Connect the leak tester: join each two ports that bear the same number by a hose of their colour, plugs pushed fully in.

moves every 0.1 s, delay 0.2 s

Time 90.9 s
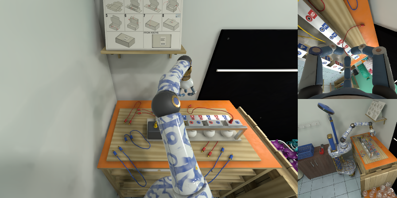C540 R566624417527594521590468529020t500482633i516509633m485509633e518571331 E500540

R528540533513513504500
R523548529511510503500
R517554524509507503500
R513557520507505502500
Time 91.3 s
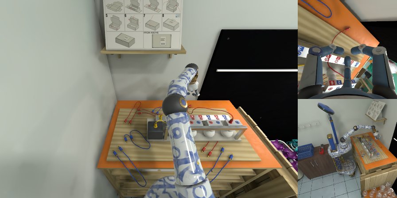C540 R579638432528590532595470501020t500482633i516509633m485509633e528583339 E500540

R511557517506504502500
R510556515505504502500e511537511
R507547510503503501500
R502538506502501501500
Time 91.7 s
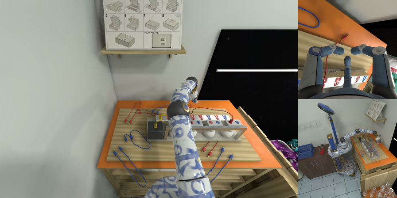C540 R586662441528588538596474489020t500482633i516509633m485509633e534598345 E500540

R500525502
R500515500
hold
R500502500
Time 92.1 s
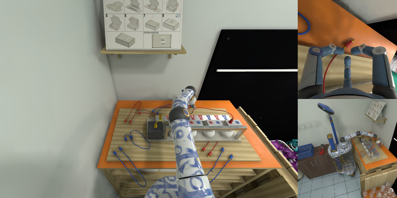C540 R587676443528587540596475486020t500482633i516509633m485509633e535605346 E500540

hold
hold
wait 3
R499500499
R497501498501500500500
